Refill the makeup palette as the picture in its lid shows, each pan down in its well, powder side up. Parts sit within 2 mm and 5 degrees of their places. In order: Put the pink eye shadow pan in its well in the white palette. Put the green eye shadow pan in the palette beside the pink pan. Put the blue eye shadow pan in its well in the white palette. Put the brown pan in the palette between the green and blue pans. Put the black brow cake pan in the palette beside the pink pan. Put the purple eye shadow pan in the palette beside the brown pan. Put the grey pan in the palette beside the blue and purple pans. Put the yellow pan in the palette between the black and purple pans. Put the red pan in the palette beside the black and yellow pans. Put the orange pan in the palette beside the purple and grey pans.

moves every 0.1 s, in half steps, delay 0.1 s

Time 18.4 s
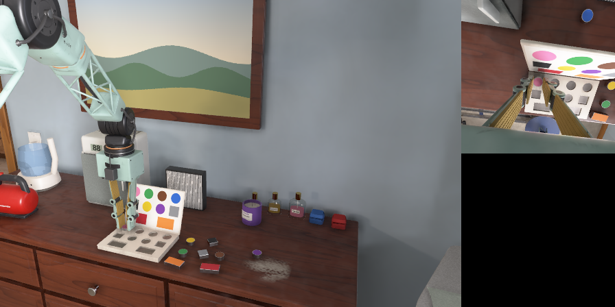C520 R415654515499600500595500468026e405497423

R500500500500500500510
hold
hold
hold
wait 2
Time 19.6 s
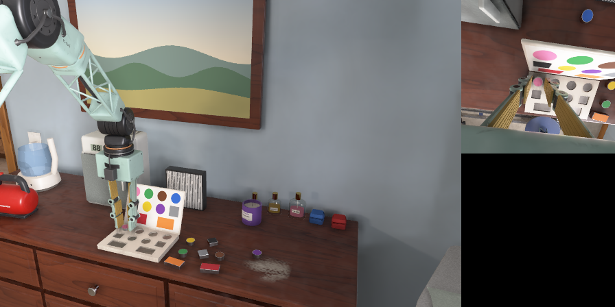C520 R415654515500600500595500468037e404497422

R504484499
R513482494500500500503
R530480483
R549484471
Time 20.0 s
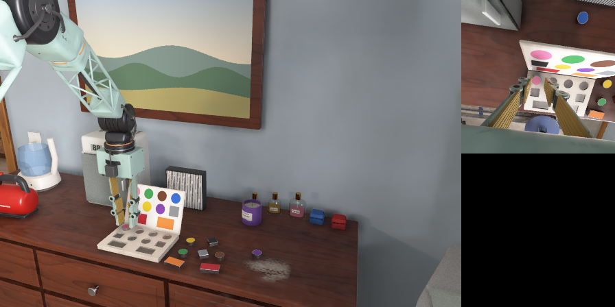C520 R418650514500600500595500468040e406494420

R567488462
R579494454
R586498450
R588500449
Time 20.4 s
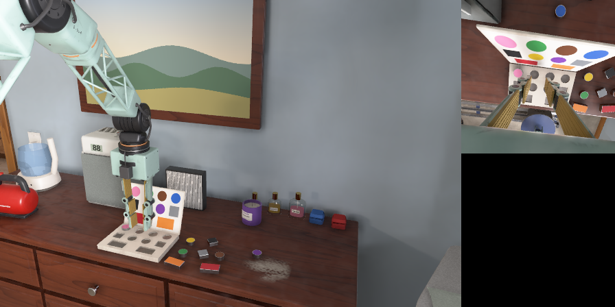C520 R432649506499600501595501468040e413490416

R586500450
R585502452
R586506450
R582508452
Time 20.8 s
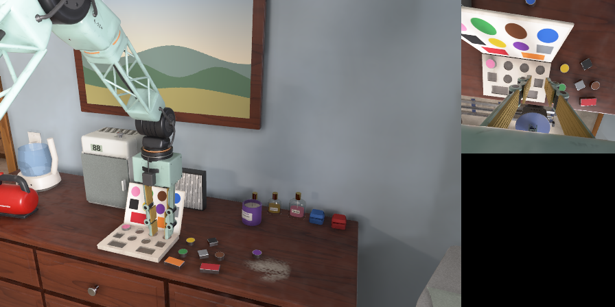C520 R452649494499600501595501468040e427486409

R572512458
R558514467
R537514479
R518512490
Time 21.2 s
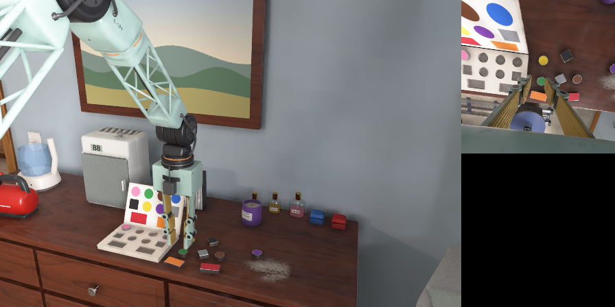C520 R465652486499600501595502468040e435486406

R506510498
R502508499
hold
hold
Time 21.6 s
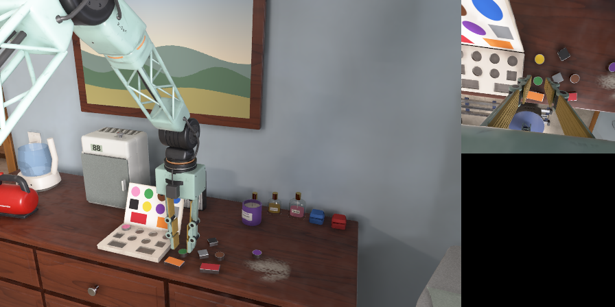C520 R466654486500600500595501468040e435487407

hold
R499510498
R499518498
R499518498
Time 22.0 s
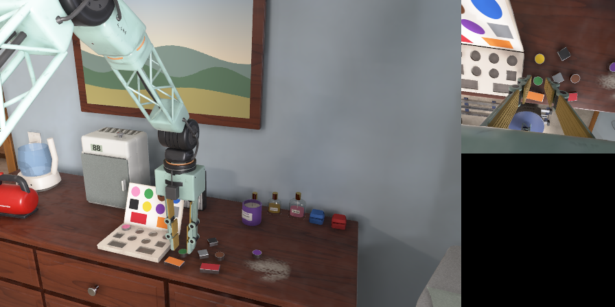C520 R466656486500600500595500468040e435488407

R500512500500500500482
R500506500
R500504500
hold
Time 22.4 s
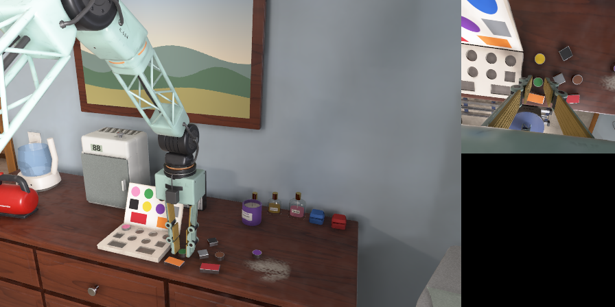C520 R466657485500600500595500468027e435489408

hold
hold
R500500500500500500492
hold
hold
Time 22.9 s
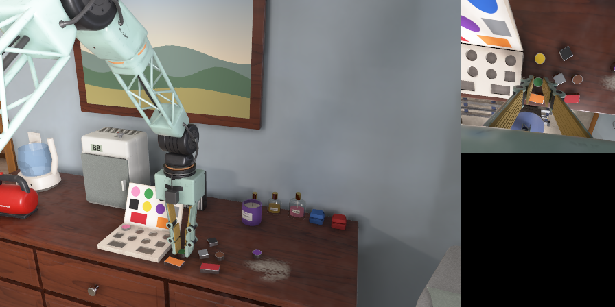C520 R466657485500600500595500468026e435489408

R500492500
R500482500
R497470503
R490464506500500497500
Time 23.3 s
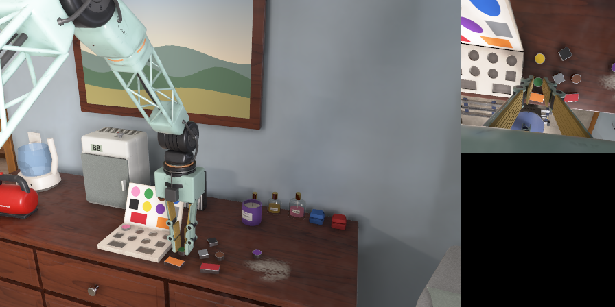C520 R465654486500600501595500468026e435487407

R471464519502500496500
R452468530505500493500
R436480541505498490500
R425490548507500489500
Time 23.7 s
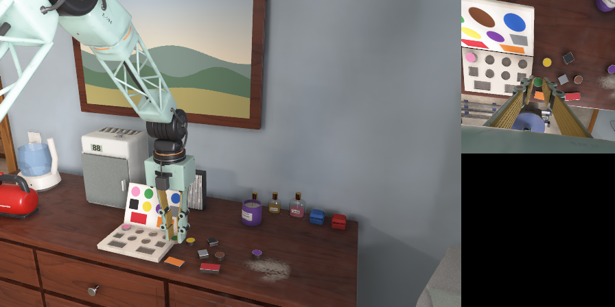C520 R456647491504600503595497468026e426483406

R418498551507500489500
R416502553508500491500
R419506553509498492500
R422508550508498494500
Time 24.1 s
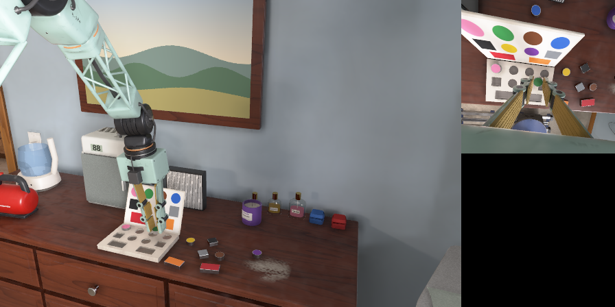C520 R439648503512599507594491468026e412484411

R431510542505500496500
R444512537
R465514524503500500500
R483512511
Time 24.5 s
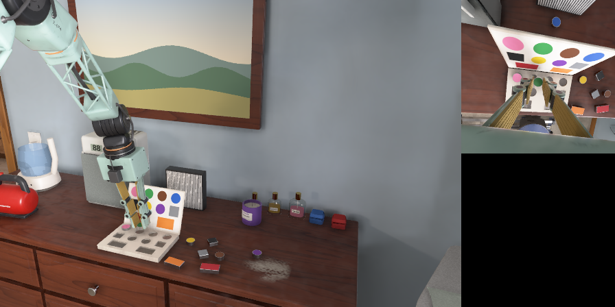C520 R428650510515599508594489468026e405487415

R495508504
R500506500
hold
hold
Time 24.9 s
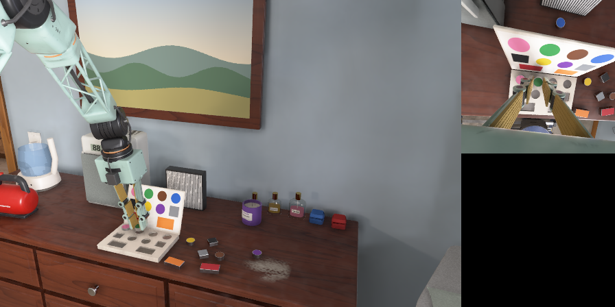C520 R426652511515598510594489468026e404488416

hold
R500506500
R500512500
R499510498
R497504497498500504500
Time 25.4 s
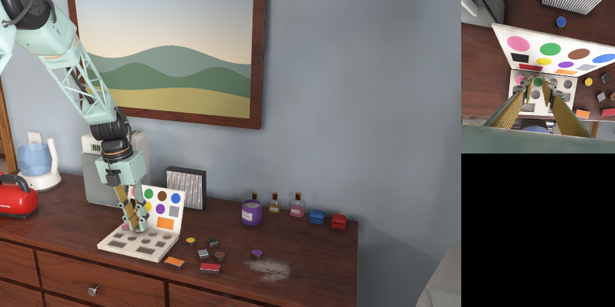C520 R426653511514598510594489468026e404489417

R499502498495500510500
R503506503489500515500
R505508503487500519500
R505506503488500520500
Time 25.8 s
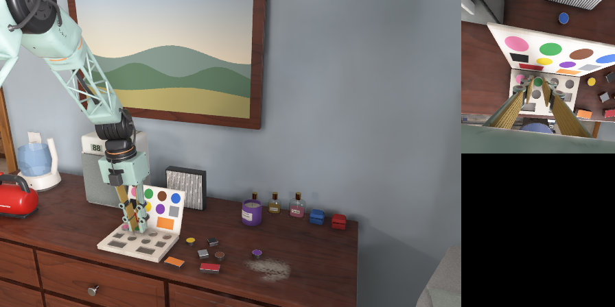C520 R426654511508600504595494468026e408493419

R503504503493500514500
hold
hold
hold
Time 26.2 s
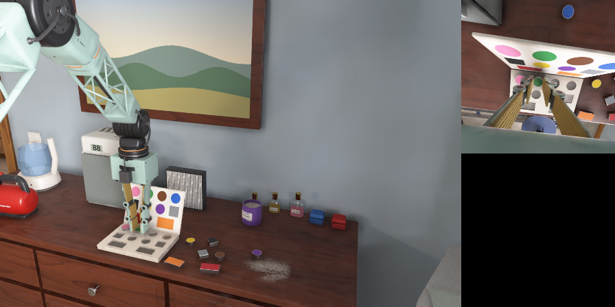C520 R427654511499600499595500468026e412496421

R500500500500500500510
hold
hold
hold
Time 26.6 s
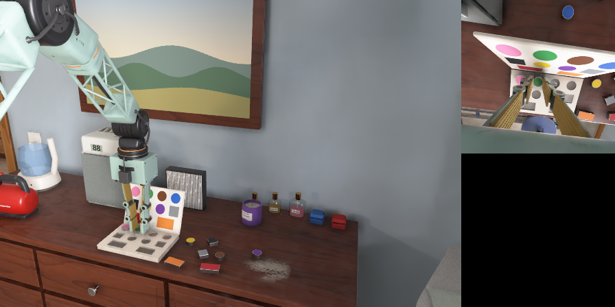C520 R427654511500600500595500468036e412496421

hold
hold
R500488500
R500474500
R500452500
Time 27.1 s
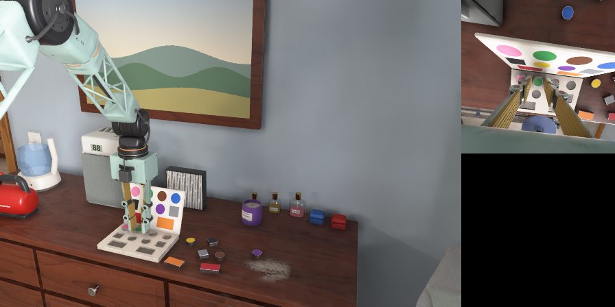C520 R427652511500600500595500468036e411494420

R500438500500500500503
R502422506
R508414512
R518412527
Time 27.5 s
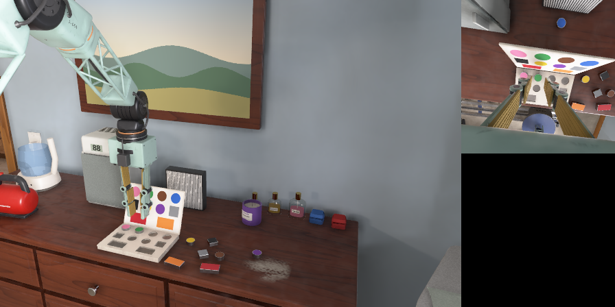C520 R428636512500600501595500468039e411487414

R525414536
R531426549
R535438554
R538458557
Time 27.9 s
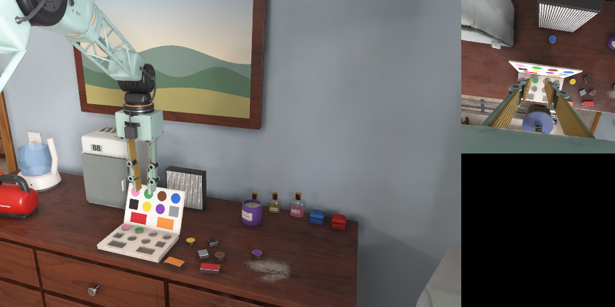C520 R433621520500600500595500468040e412487414

R538476557
R538494557
R538508557
R538530557
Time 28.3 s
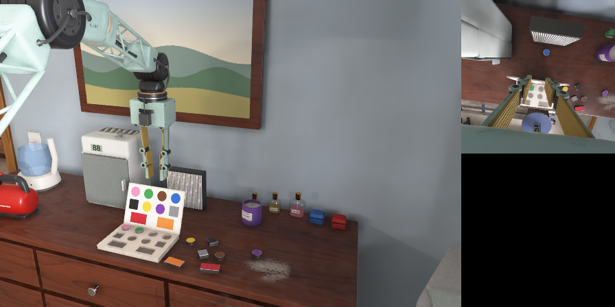C520 R441616533499600499595500468040e418500423

R538552557
R538572557
R537586556
R531596549
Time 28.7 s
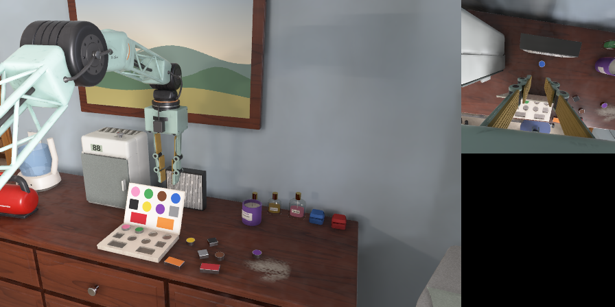C520 R448627544499600499595500468040e422515431

R525600539
R518594527
R510582515
R504560505
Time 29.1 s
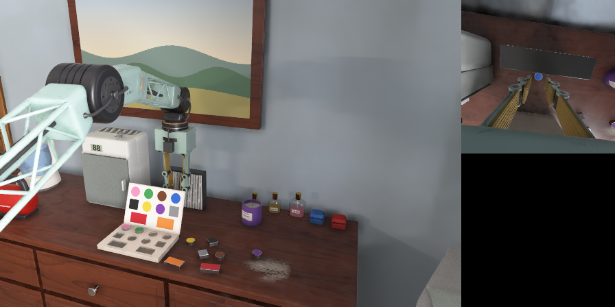C520 R453648551499600499595500468040e426537440

R503542500
R500520500
hold
R500500500
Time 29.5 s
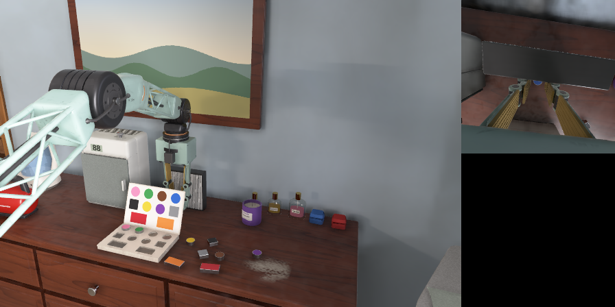C520 R453654551500600500595500468040e426538441

hold
R501502502
R498508501
R497516500
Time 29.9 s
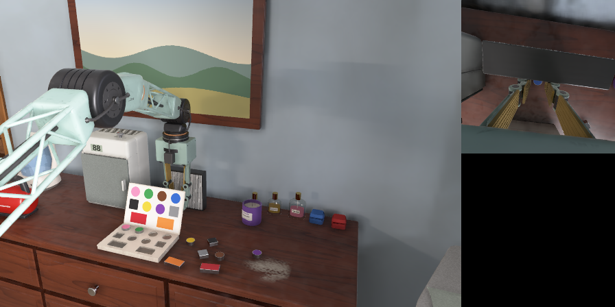C520 R453654551500600500595500468040e426538440

R497518500
R500514500500498500482
R500508500
R500504500500500500500
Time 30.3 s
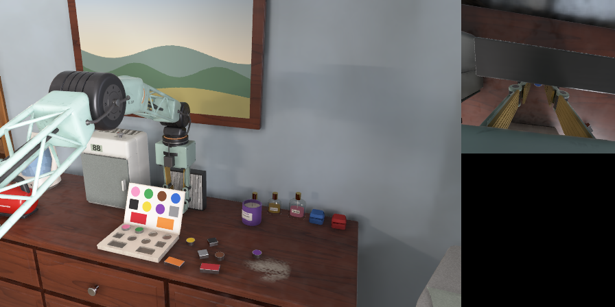C520 R453657551500600500595500469036e426540441

hold
hold
hold
R500500500500500500492
hold
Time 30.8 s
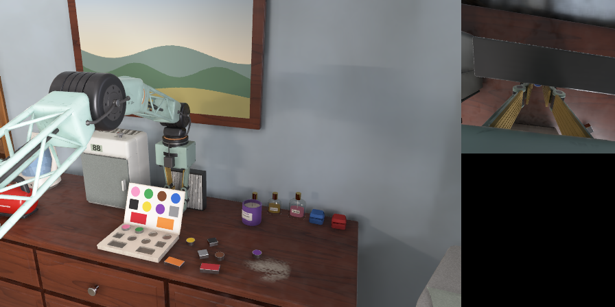C520 R453657551500600500595500469026e426540441

hold
R500490500
R500476500
R499454498
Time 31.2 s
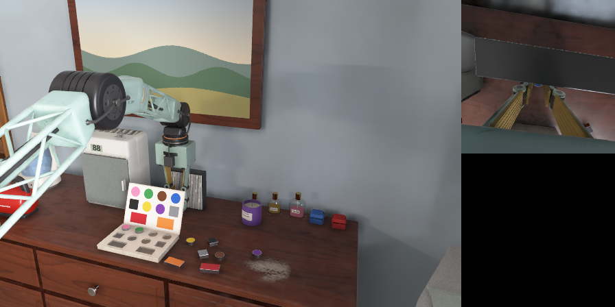C520 R453656551500600500595500469026e426539441

R499436498
R499420493
R498414486500500497500
R498408470502500496500
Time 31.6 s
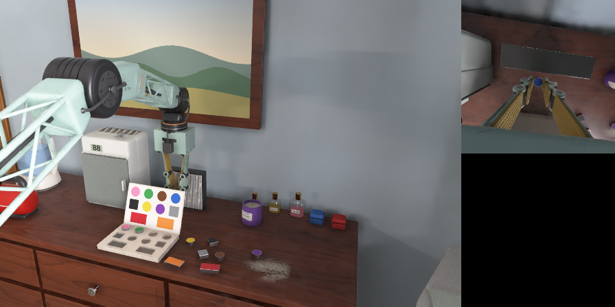C520 R453640550501600501595500469026e425528437

R495406454502500496500
R495412441502500496500
R493420436500500494500
R493438433500500494500
